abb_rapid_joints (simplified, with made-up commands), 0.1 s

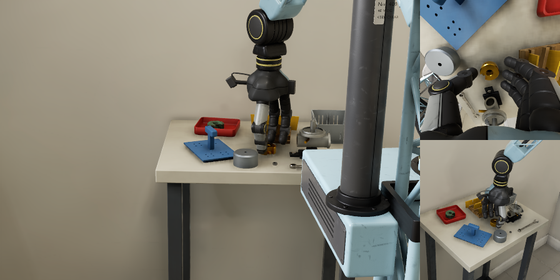R joints -13 37 9 108 -11 35 55, 663 212 894, 2 -1 -100, 90 -43 3, 53, tips 0 -39 176, 30 37 178, 0 37 178, -30 37 178. Torso joints 503. Camera -935 483 1426, 95 -8 -31, -8 -100 1
MoveAbsJ [-12.7,36.5,9.1,108.1,-11.1,35.1,54.6], v10, fine, tool0;
g_MoveTo 52.8;
Set_thumb [0.0,-38.9,175.7];
Set_index [30.3,37.4,177.8];
Set_middle [0.0,37.2,178.0];
Set_ring [-30.3,37.4,177.6];
Set_torso [503.1];

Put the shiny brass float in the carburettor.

MoveAbsJ [-12.9,37.2,8.9,108.1,-11.3,34.4,54.7], v50, fine, tool0;
g_MoveTo 58.2;
Set_thumb [0.0,-41.6,175.7];
Set_index [30.3,39.5,177.8];
Set_middle [0.0,39.7,177.9];
Set_ring [-30.3,38.5,177.4];
